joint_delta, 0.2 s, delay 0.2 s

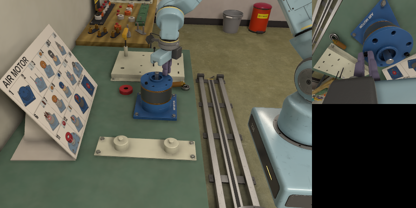R joints 63 41 46 115 -59 50 -150, 459 -228 113, 0 -2 -100, 52 86 -1, 8. Torso joints 586. Base. Camera 463 624 574, 3 -81 -58, -100 -5 2

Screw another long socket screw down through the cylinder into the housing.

R433461400509600436946492 B500500500
